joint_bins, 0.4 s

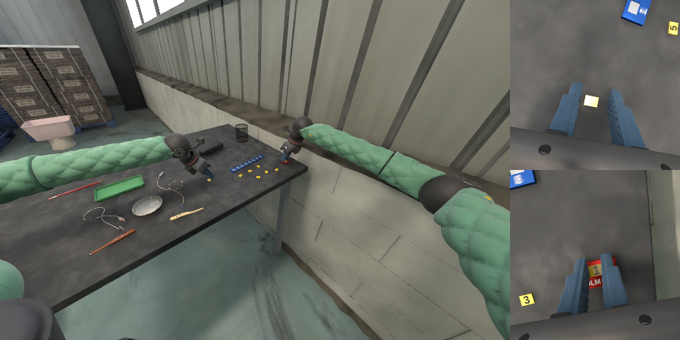R joints 80 20 -78 78 -101 75 -2, 936 65 20, 19 30 -94, 85 -53 0, 15. L joints 74 77 -77 125 73 -63 -154, 691 379 33, 44 -21 -87, -41 -91 1, 29. Torso joints 558. Camera 148 26 485, 79 20 -57, 25 -97 0

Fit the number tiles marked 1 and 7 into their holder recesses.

129 128 128 128 128 128 128 69 128 128 128 128 128 128 128 68 128
